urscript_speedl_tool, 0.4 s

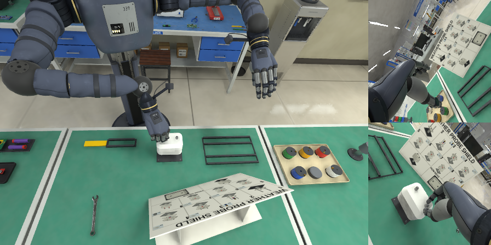R -43 610 372, 0 100 0, 56 0 -83, 5, tips 15 32 124, 16 60 126, 6 45 70, -10 42 62, -21 40 56. L 302 416 477, 27 90 -33, 15 30 94, 92, tips 15 6 124, 21 -101 125, 4 -100 126, -12 -101 122, -27 -97 106. Camera 763, 6 80 59, 100 -8 0

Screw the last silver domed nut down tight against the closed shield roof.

speedl(in_tool([0.000, 0.000, 0.000, 0.00, 0.00, 0.00]), a=5) # right
rq_move(255) # right
set_thumb([-0.019, 0.021, 0.000]) # right
set_index([0.019, -0.020, -0.001]) # right
set_middle([0.000, 0.000, 0.000]) # right
set_ring([0.000, 0.000, 0.000]) # right
set_little([0.000, 0.000, 0.000]) # right
speedl(in_tool([0.000, 0.000, 0.000, 0.00, 0.00, 0.00]), a=5) # left
rq_move(13) # left
set_thumb([0.000, 0.000, 0.000]) # left
set_index([0.000, 0.000, 0.000]) # left
set_middle([0.000, 0.000, 0.000]) # left
set_ring([0.000, 0.000, 0.000]) # left
set_little([0.000, 0.000, 0.000]) # left
